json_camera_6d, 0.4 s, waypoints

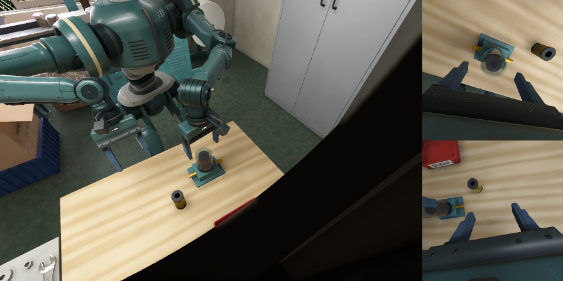R -225 56 549, 30 86 42, -83 45 -32, 75. L -26 20 610, 6 65 76, -79 50 -36, 94. Base. Camera 622, -6 -65 -76
{"right": {"position": [-0.225, 0.056, 0.549], "rotation": [0.463, 0.252, -0.850, -0.833, 0.450, -0.321], "gripper": 0.075}, "left": {"position": [-0.026, 0.020, 0.610], "rotation": [0.611, 0.578, -0.540, -0.789, 0.496, -0.361], "gripper": 0.094}, "base": [0.000, 0.000, 0.000]}

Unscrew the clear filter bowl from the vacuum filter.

{"right": {"position": [-0.225, 0.056, 0.549], "rotation": [0.463, 0.252, -0.850, -0.833, 0.451, -0.321], "gripper": 0.075}, "left": {"position": [-0.024, 0.067, 0.661], "rotation": [0.325, 0.705, -0.631, -0.944, 0.281, -0.172], "gripper": 0.072}, "base": [0.000, 0.000, 0.000]}
